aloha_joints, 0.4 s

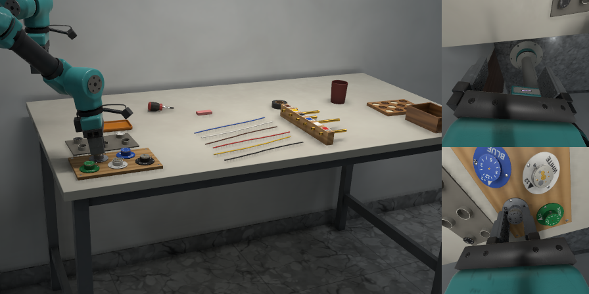R joints -23 60 84 -34 41 47, 717 23 46, 14 0 -99, 2 -100 0, 27. L joints -7 21 115 -26 50 25, 538 282 215, 0 0 -100, 0 -100 0, 94. Camera 833 -1523 674, 14 92 -38, 99 -13 4
[-0.119, 0.362, 2.010, -0.462, 0.867, 0.438, 1.00, -0.409, 1.051, 1.469, -0.585, 0.722, 0.828, 0.29]

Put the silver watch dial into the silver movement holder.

[-0.119, 0.363, 2.010, -0.462, 0.867, 0.438, 1.00, -0.405, 1.058, 1.471, -0.593, 0.713, 0.833, 0.22]
